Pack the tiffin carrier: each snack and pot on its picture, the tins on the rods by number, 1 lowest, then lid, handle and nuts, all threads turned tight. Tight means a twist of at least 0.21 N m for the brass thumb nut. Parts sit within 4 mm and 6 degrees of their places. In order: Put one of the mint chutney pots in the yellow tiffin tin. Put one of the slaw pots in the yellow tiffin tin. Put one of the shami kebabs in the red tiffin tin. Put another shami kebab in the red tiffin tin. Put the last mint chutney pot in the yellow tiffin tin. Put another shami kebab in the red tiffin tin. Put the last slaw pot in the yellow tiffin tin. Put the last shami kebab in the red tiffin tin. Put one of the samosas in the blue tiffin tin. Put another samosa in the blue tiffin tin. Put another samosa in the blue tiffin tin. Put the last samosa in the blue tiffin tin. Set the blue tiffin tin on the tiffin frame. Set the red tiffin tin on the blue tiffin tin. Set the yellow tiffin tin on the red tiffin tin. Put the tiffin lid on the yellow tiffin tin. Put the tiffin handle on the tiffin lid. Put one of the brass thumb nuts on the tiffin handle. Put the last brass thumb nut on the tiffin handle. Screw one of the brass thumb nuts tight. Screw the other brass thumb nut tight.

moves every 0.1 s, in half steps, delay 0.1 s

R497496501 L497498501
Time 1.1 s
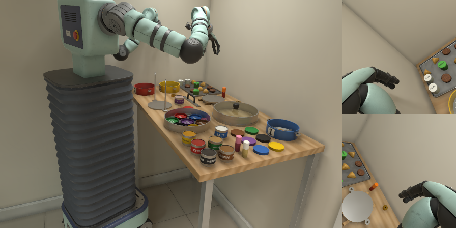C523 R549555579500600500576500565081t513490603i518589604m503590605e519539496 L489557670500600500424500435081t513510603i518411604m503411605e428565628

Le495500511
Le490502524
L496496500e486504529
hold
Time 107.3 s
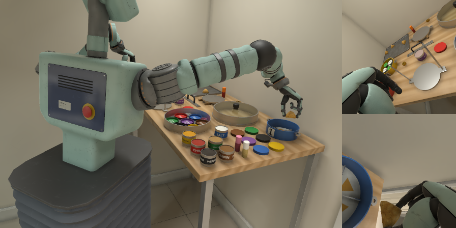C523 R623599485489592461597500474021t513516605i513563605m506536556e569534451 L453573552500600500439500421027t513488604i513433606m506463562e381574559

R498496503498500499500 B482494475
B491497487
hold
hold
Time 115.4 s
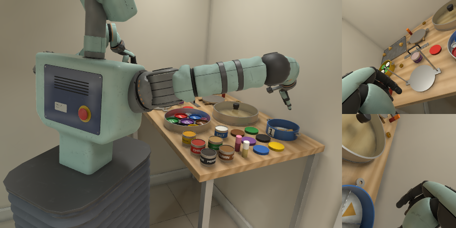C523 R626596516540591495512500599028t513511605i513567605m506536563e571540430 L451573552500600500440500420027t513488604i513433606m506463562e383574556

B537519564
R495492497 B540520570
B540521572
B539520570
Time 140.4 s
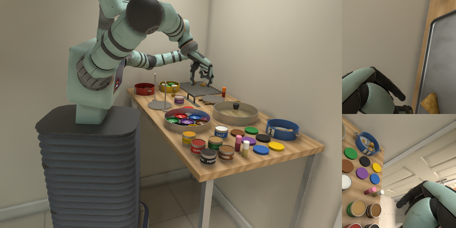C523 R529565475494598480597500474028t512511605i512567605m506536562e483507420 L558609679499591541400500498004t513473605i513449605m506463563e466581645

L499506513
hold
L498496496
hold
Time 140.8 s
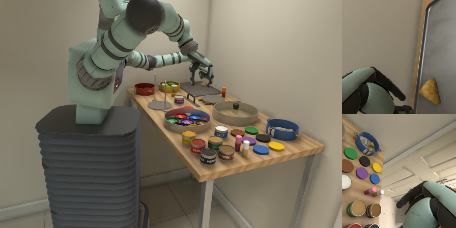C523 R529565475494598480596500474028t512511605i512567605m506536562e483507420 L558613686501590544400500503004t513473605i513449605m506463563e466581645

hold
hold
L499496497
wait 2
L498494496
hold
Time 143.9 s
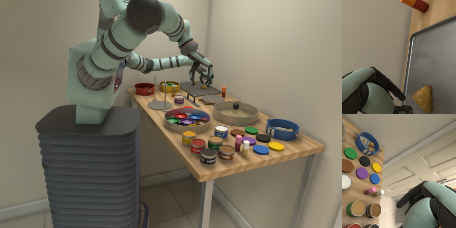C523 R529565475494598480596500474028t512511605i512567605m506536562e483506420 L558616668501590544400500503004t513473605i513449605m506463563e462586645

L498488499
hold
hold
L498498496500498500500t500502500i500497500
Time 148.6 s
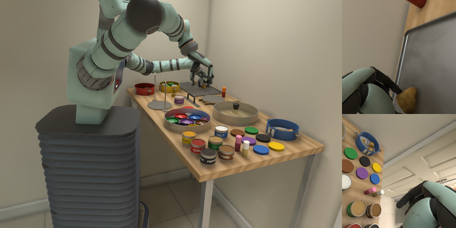C523 R529565475494598480596500474028t512511605i512567605m506536562e483506420 L557621667498591541400500495022t512485604i513438605m506463558e462588644

L499426497e511478505
L498424499
L498434499
L497448498
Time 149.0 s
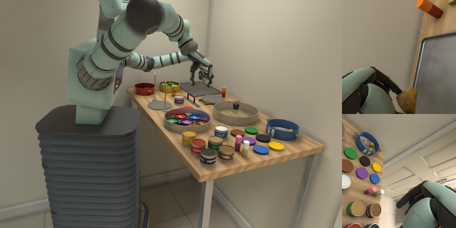C523 R529565475494598480596500474028t512511605i512567605m506536562e483507420 L557607667498591541400500495022t512486605i512438606m506463557e463583645

L497464498
L498478499
hold
hold
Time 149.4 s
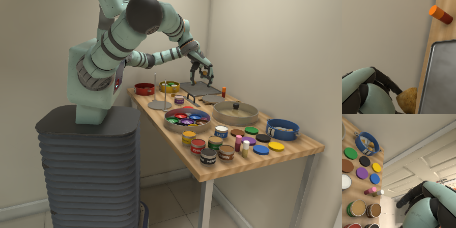C523 R529565475494598480596500474028t512511605i512567605m506536562e483507420 L557599667498591541400500495022t512486605i512438606m506463557e464580646

L498496496
hold
R497492498e499492502 L497488498e501492498
R495476497e491472506 L497472498499500497500e497470501
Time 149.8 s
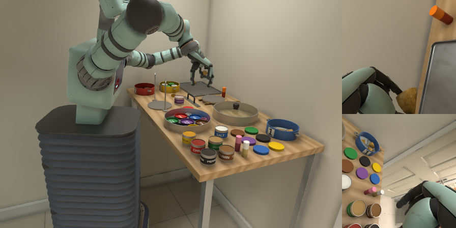C523 R529565475494598480596500474028t512511605i512567605m506536562e483507420 L557599667498591541400500495022t512486605i512438606m506463557e464579646

R494458499501500498500e485452509 L497456498e496450500
R494448499e485446509 L494448499e498442499
R495450497e487448509 L495448497e500444496
R499460497e494452510 L499460497e503450492
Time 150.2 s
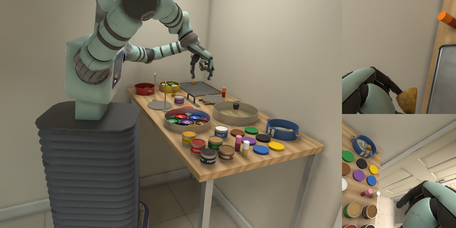C523 R528558475495598480596500474028t512511605i512567605m506536562e479497421 L557592667499591541400501495022t512485605i512438606m506463557e463569647

R503476499e500460512 L502474497e503460492
R504492498499500502500e502480508 L501492498e503480495
R502500497 Le503496499
L499498497502500501500
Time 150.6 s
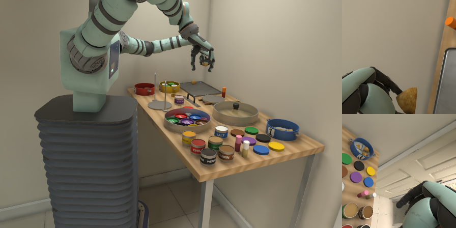C523 R528551475494598480596500474028t512511605i512567605m506536562e478488423 L557585667499591541400501495022t512486605i512438606m506463557e463561645

hold
hold
hold
B502496499
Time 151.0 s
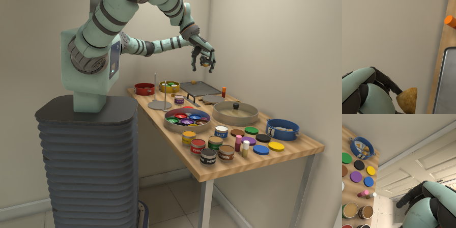C523 R529552475494598479596501474028t512511605i512567605m506536562e478489423 L557586667498591541400500495022t512486605i512438606m506463557e463561646

B505489498
B509481497
B513474496
B516466495
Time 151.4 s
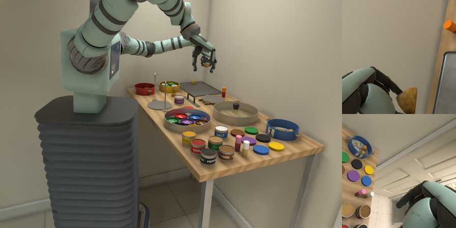C523 R530551471494598479596500473028t512511605i512567605m506536562e479489418 L559586663498591541400500495022t512486605i512438606m506463557e466561641

B519460494
B522454493
B524449492
B525446492
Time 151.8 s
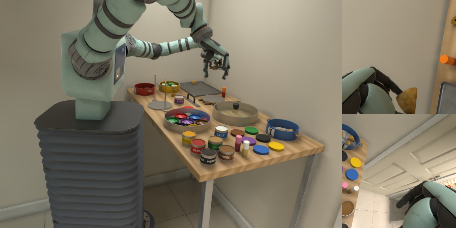C523 R538551450494598480596500471028t512511605i512567605m506536562e486489399 L571586641499591541400500497022t512486605i512438606m506463557e477561622

B527442491
B529439490
B530438490
B529438490
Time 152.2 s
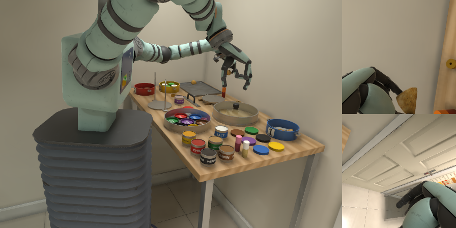C523 R546551425493598480595500469028t512511605i512567605m506536562e494489372 L584586616500591541400500499022t512486605i512438606m506463557e491561595

B529439491
B528440491
B527443491
B525446491
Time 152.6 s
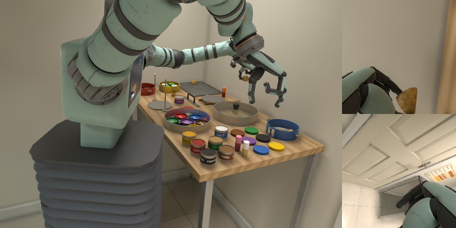C523 R558552390492598480594501466028t512511605i512567605m506536562e503489343 L601586579501591541400500503022t512486605i512438606m506463557e506561566

L497496501 B523451492
B521457493
B518463494
B514469496
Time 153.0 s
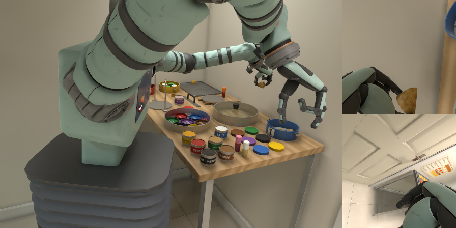C523 R564552366492598481593501464028t512511605i512567605m506536562e509489319 L612585555502591541400500505022t512486605i512438606m506463557e518561542

B511476497
B508484497
B504492498
hold
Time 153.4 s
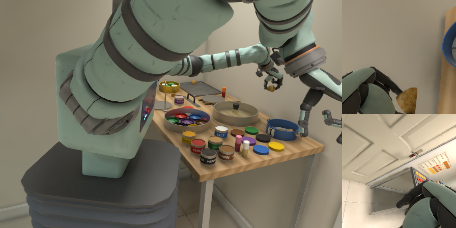C523 R568552351492598481593501463028t512511605i512567605m506536562e512489307 L619585538503591542400500506022t512486605i512438606m506463557e523561529

hold
hold
R498498499
hold
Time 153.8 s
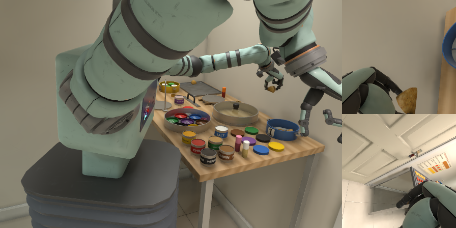C523 R568551351492598480593500463028t512511605i512567605m506536562e512489306 L619586539503591541400500506022t512486605i512438606m506463557e523561529

hold
hold
hold
hold
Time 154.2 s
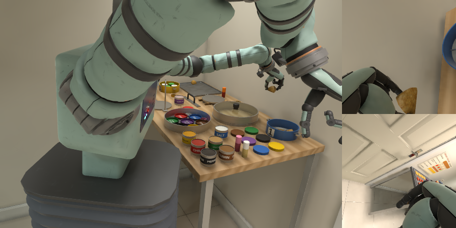C523 R569552351492598480593501462028t512511605i512567605m506536562e512489306 L619586538503591541400500506022t512486605i512438606m506463557e523561529

hold
L498500492500494500500
L497504486500486500500
L495510478500476500500
